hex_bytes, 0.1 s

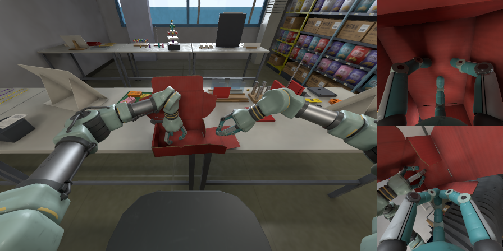R 137 397 387, -66 74 11, 33 43 -84, 0, tips 0 -9 146, 3 4 144, -10 0 147. L -75 494 441, 0 100 2, -49 -2 87, 43, tips 0 32 145, 25 -13 144, -25 -14 144. Base. Head 0 42. Camera 509, 0 68 74, 100 0 0

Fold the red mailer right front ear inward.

7E48EC7C97E57817E3FFF800800800800800800800800800800800800800800800A08800800800800800800800800800800800800800800
